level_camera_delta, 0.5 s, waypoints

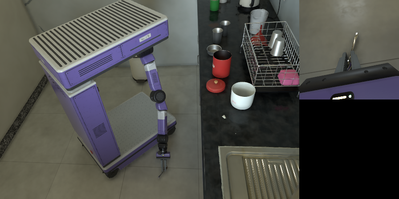R -111 1837 1095, -5 82 -57, -100 0 8, 13. Camera 1859, -9 69 72, 99 12 0

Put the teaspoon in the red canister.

R510500520500500500501
